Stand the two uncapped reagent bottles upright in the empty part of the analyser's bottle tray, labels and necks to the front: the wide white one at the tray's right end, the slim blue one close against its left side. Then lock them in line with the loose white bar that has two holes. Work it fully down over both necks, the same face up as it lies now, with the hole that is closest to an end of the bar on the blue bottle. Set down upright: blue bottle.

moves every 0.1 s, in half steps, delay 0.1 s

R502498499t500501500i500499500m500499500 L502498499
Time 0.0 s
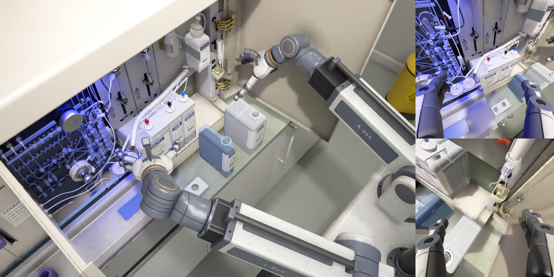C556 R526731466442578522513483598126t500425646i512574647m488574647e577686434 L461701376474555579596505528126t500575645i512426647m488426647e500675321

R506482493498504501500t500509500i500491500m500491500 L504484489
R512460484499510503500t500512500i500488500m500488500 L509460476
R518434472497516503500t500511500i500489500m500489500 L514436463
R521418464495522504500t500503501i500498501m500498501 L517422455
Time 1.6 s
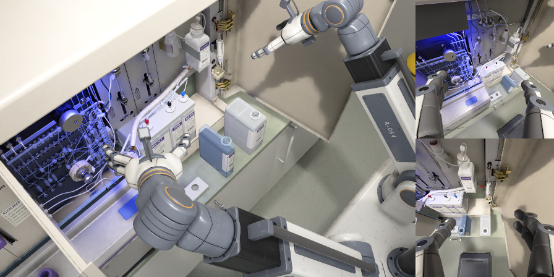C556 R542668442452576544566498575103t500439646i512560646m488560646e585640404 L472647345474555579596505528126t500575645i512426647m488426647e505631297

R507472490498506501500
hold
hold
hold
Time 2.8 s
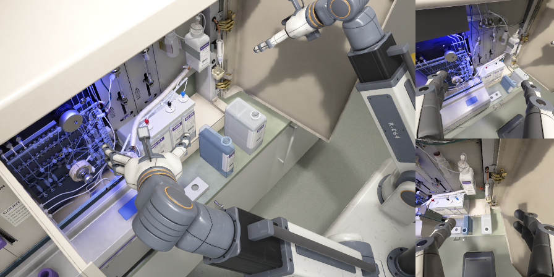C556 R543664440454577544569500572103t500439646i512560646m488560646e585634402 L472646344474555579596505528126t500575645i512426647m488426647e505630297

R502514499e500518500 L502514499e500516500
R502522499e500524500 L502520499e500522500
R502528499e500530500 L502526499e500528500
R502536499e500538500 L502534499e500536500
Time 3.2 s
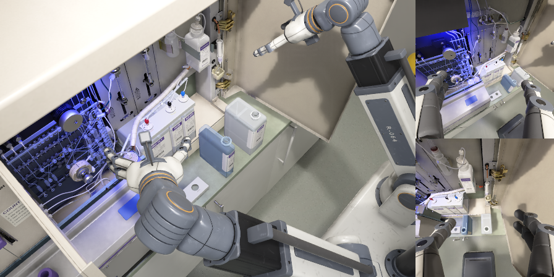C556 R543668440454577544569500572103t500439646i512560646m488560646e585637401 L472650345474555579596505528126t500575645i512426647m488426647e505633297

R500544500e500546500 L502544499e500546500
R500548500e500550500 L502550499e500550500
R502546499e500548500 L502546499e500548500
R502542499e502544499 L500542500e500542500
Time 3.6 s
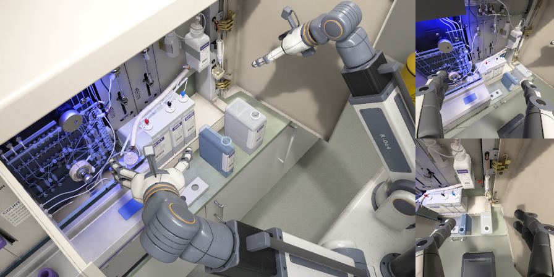C556 R543678440454577544569500572103t500439646i512560646m488560646e585647401 L472661344474555579596505528126t500575645i512426647m488426647e506643297

R502542499e500544500 L500540500e500542500
R502542499e500544500 L503540501e500542500
R502538499e500540500 L502536499e500538500
R503534501e500536500 L502534499e500536500
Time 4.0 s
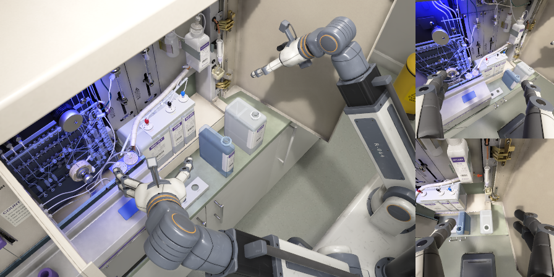C556 R543687440454577544569500572103t500439646i512560646m488560646e585657401 L472670345474555579596505528126t500575645i512426647m488426647e505652297

R503534501e500536500 L502534499e500536500
R500534500e500538500 L502536499e500538500
R500538500e500540500 L502538499e500540500
R502542499e500544500 L502542499e500544500
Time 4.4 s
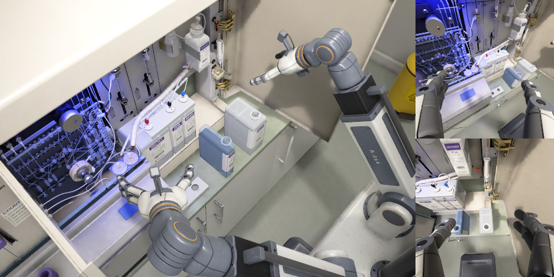C556 R543695440454577544569500572103t500439646i512560646m488560646e585665401 L472678344474555579596505528126t500575645i512426647m488426647e506660297

R502540499e502544499 L503540501e500542500
R502542499e500544500 L500542500e500542500
R502536499e500540500 L500536500e498538501
R502538499e500540500 L502538499e500540500
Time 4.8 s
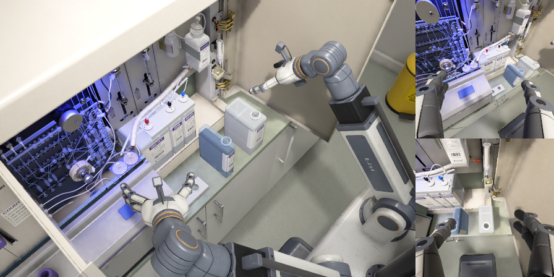C556 R543704440454577544569500572103t500439646i512560646m488560646e585674401 L472686344474555579596505528126t500575645i512426647m488426647e506670297

R502542499e500544500 L502542499e500544500
R500540500e500544500 L502540499e500542500
R500540500e500542500 L502540499e500542500
R502542499e500544500 L503540501e500542500
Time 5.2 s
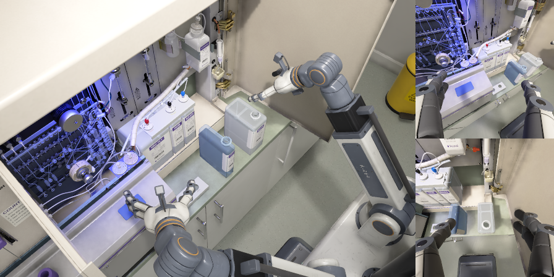C556 R543714440454577544569500572103t500439646i512560646m488560646e585683401 L472696344474555579596505528126t500575645i512426647m488426647e505679296

R502540499e502542499 L500538500e500540500
R503538501e500540500 L500538500e498540501
R502538499e500542500 L502540499e500542500
R500540500e500544500 L502542499e500544500
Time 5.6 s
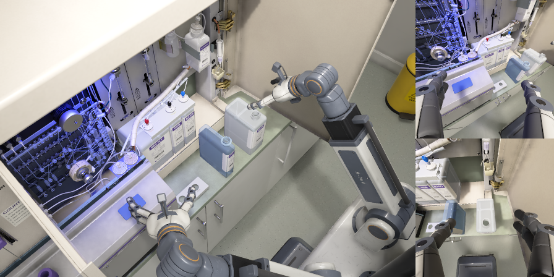C556 R543723440454577544569500572103t500439646i512560646m488560646e585692401 L472706344474555579596505528126t500575645i512426647m488426647e505688297

R500542500e500546500 L502542499e500544500
R502544499e500546500 L500542500e500544500
R502544499e502546499 L503542501e500544500
R502542499e500544500 L503542501e500544500
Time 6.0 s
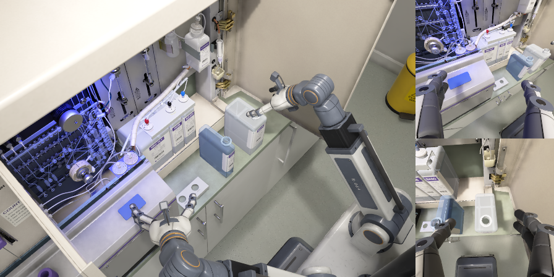C556 R543733440454577544569500572103t500439646i512560646m488560646e585702401 L472715344474555579596505528126t500575645i512426647m488426647e505697297

R500536500e500538500 L502536499e500538500
R500534500e500536500 L500534500e500536500
R502532499e500536500 L500532500e498534501
R503526501e500530500 L502526499e498530501
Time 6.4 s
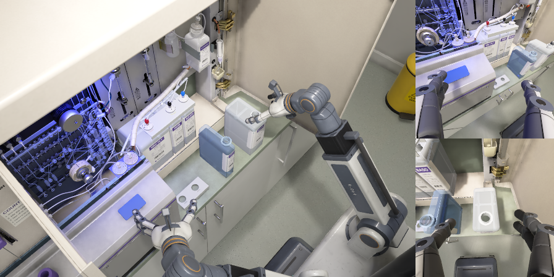C556 R543741440454577544569500572103t500439646i512560646m488560646e585710401 L472724345474555579596505528126t500575645i512426647m488426647e505706297

R503518501 L502518499
R500510500e500514500 L502510499e500512500
L502504499
R502502499
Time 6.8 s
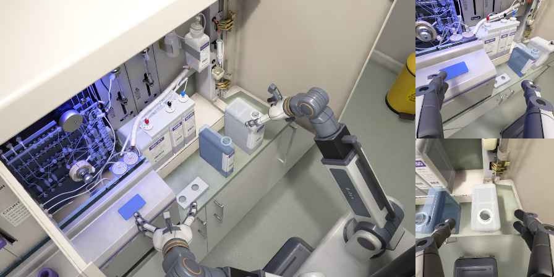C556 R543745440454577544569500572103t500439646i512560646m488560646e585715402 L472727344474555579596505528126t500575645i512426647m488426647e505711297

hold
hold
hold
R495524504t500506500i500494500m500494500
R491548509t500511501i500492501m500492501
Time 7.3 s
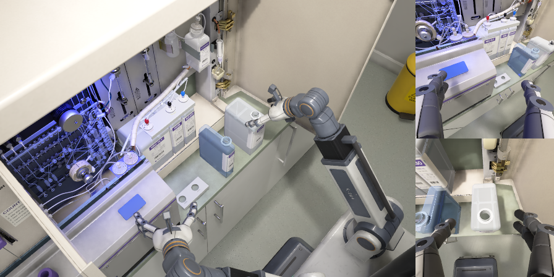C556 R543745440454577544569500572103t500439646i512560646m488560646e585715402 L472727344474555579596505528126t500575645i512426647m488426647e505711297

R489560509t500503500i500497500m500497500
R489560509t500508501i500492501m500492501
R489556509t500520499i500483500m500483500
R492546508t500499500i500498500m500498500
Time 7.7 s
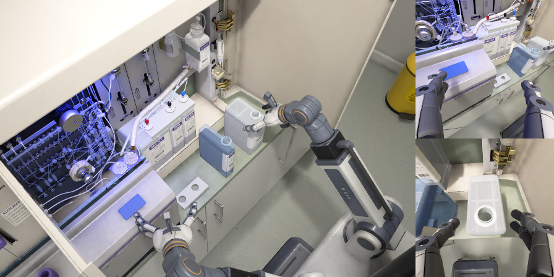C556 R541757442454577544569500572090t500446646i512554647m488554647e584726403 L472727344474555579596505528126t500575645i512426647m488426647e505711297

R497524503t500493499i500505499m500505499
R498508501t500487499i500510499m500510499
R500500500t500494499i500506499m500506499
Rt500499500i500502500m500502500
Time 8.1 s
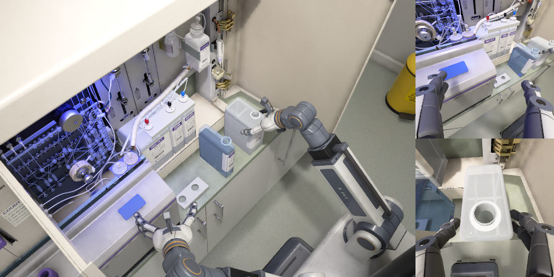C556 R539763443454577544569500572089t500446646i512552647m488552647e583731403 L472727344474555579596505528126t500575645i512426647m488426647e505711297

hold
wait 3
Rt500510500i500491500m500491500
Rt500513500i500488500m500488500
Ri500488500m500488500
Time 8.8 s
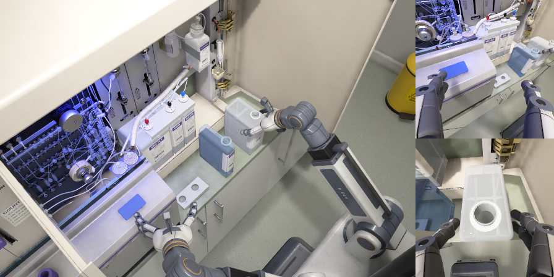C556 R539763443454577544569500572084t500449646i512550647m488550647e583731403 L472727344474555579596505528126t500575645i512426647m488426647e505711297

Ri500488500m500488500
Rt500496500i500499500m500499500
Rt500507499i500490499m500490499
Rt500525496i500479497m500480497
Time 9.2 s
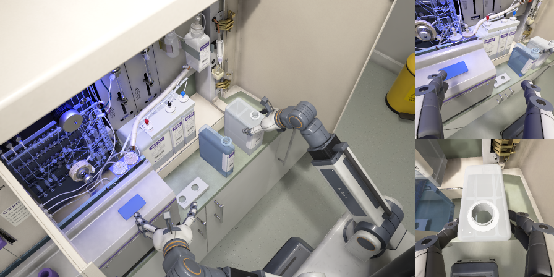C556 R540763443454577544569500572073t500454646i512544647m488544647e583731403 L472727344474555579596505528126t500575645i512426647m488426647e505711297

Rt500536491i500469494m500469494
R500482500t500540488i500464492m500465492
R500456500501498502500m500465492
R501426497t500539488i500465492m500465492
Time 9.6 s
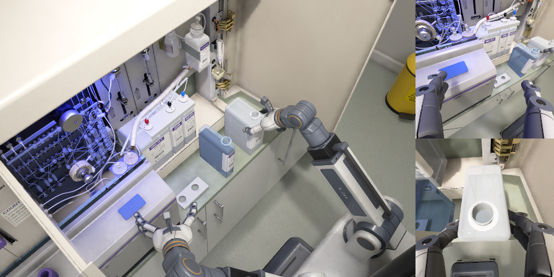C556 R539762443454577544569500572067t500457645i512541647m488541646e583730403 L472728345474555579596505528126t500575645i512426647m488426647e505711297

R503408497t500540488i500465491
R500394496
R497392497
R478406499
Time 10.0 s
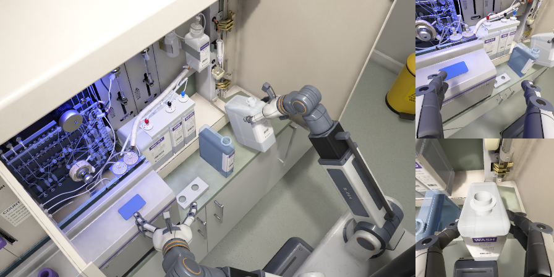C556 R539744443454577544569500573066t500457645i512541647m488540646e582716405 L472728345474555579596505528126t500575645i512426647m488426647e505711296

R452428500
R432450500
R424470501
R428484501
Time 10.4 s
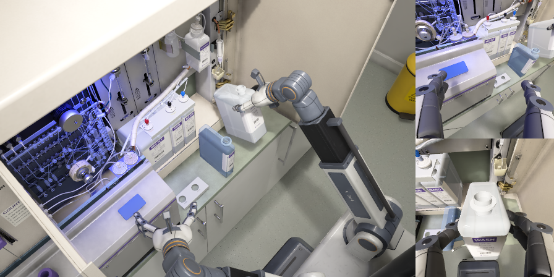C556 R527732443454577544569500573066t500457645i512541647m488540646e572702406 L472728345474555579596505528126t500575645i512426647m488426647e505711297

R445488500
R471490498501502502500
R490490498
R501490497
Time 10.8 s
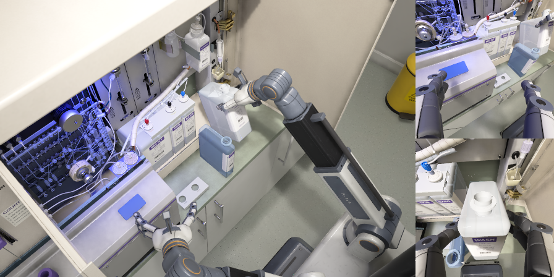C556 R516731444454577544569500572066t500457645i512541647m488540646e561701407 L472728345474555579596505528126t500575645i512426647m488426647e505711297

hold
hold
hold
hold
